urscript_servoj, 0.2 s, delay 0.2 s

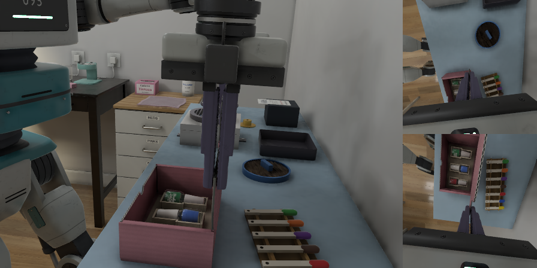R joints 99 16 -95 43 -82 95 -79, 626 -192 165, 0 0 -100, 96 27 0, 4. L joints 101 14 -95 66 -80 92 -22, 551 73 163, 0 0 -100, 96 28 0, 4. Torso joints 308. Base. Camera 750 -560 344, -35 88 -31, 92 38 5
servoj([1.7235, 0.2801, -1.6565, 0.7422, -1.4356, 1.6511, -1.3835]) # right
rq_move(246) # right
servoj([1.7564, 0.2405, -1.6555, 1.1478, -1.3892, 1.6109, -0.3890]) # left
rq_move(247) # left
set_torso([0.308])
set_base([0.000, 0.000, 0.0000])

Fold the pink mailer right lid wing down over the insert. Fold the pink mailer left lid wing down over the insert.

servoj([1.7237, 0.2829, -1.6566, 0.7473, -1.4354, 1.6505, -1.3638]) # right
rq_move(252) # right
servoj([1.7572, 0.2418, -1.6560, 1.1549, -1.3889, 1.6098, -0.3667]) # left
rq_move(254) # left
set_base([0.000, 0.000, 0.0001])
